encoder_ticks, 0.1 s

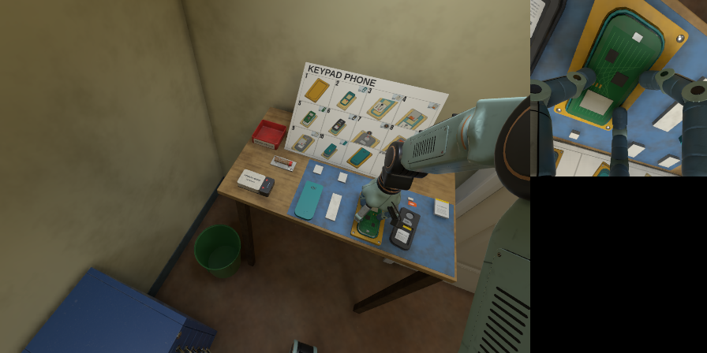R joints -8 34 106 -2 32 -78, 468 66 28, 1 0 -100, 5 100 0, 49, tips 0 -35 147, 27 17 145, -26 17 145. Torso joints 276. Base. Camera 40 235 693, 54 20 -82, 35 -94 0
1962,2438,3251,2027,2409,1163,49,0,-35,147,27,17,145,-26,17,145,276,0,0,2048

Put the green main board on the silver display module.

1961,2437,3252,2027,2408,1164,46,0,-33,146,28,16,146,-28,16,146,276,0,0,2048
